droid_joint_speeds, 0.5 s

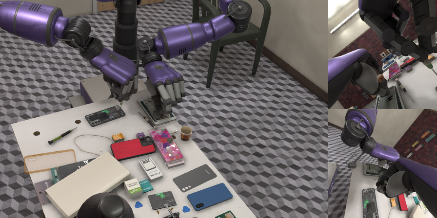R joints 95 68 -97 120 95 -47 -10, 626 -313 115, -4 2 -100, 51 86 0, 0, tips 28 74 217, 42 90 220, 10 87 218, -18 75 98, -39 73 89. L joints 78 1 -106 99 -4 -94 104, 764 -168 58, 62 -6 -78, -78 7 -62, 12, tips 29 -54 196, 30 -110 198, 11 -76 130, -17 -70 116, -37 -69 104. Torso joints 397. Camera 1810 -852 1126, -65 42 -64, 48 87 8

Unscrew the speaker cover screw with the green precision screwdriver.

[0.03, 0.05, -0.08, 0.34, -1.03, -0.10, 1.60, 1.00, 0.000, 0.000, 0.000, 0.000, 0.000, 0.000, 0.000, 0.000, 0.000, 0.000, 0.000, 0.000, 0.000, 0.000, 0.000, -0.01, 0.00, -0.01, -0.01, 0.00, 0.01, 0.01, 0.93, 0.000, 0.000, 0.000, 0.000, 0.000, 0.000, 0.000, 0.000, 0.000, 0.000, 0.000, 0.000, 0.000, 0.000, 0.000, 0.006]
